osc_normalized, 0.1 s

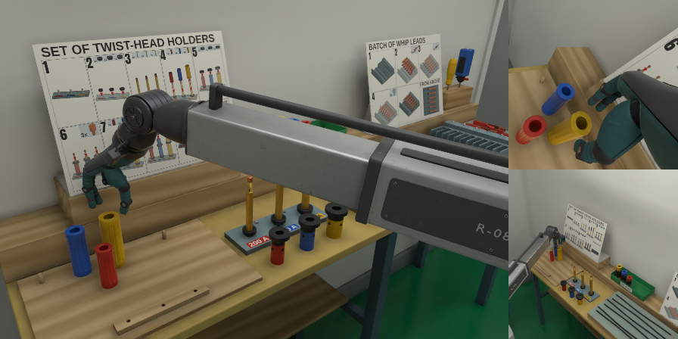R 851 276 156, 0 -1 -100, 93 36 0, 54, tips 15 13 122, 24 82 123, 6 82 123, -8 31 78, -18 32 70. Base. Camera 145 581 572, 64 -64 -43, -71 -71 1

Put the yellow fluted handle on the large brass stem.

[0.000, 0.000, 0.000, 0.000, 0.000, 0.000, -0.17, 0.000, 0.000, 0.000, 0.000, 0.000, 0.000, 0.000, 0.000, 0.000, 0.000, 0.000, 0.000, 0.000, 0.000, 0.000, 0.000, 0.000, 0.000]
